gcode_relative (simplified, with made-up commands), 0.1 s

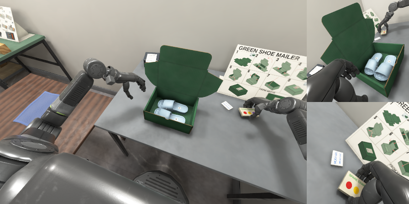R 630 -344 31, 2 0 -100, 95 32 2, 50, tips 16 13 125, 21 77 125, 4 77 125, -13 77 122, -28 74 109. L 432 251 168, -3 -29 -96, -83 54 -13, 57, tips 15 -11 124, 21 -83 125, 4 -83 125, -13 -83 122, -28 -85 109. Base. Head 20 51. Camera 75 27 625, 57 22 -79, 35 -94 -1

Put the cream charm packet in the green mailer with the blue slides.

T1 G91 G1 X-16.7 Y6.7 Z13.1 A0.0 B0.1 C-0.8 S35.3
T2 G91 G1 X-0.4 Y0.0 Z0.2 A0.0 B0.0 C0.0 S57.1
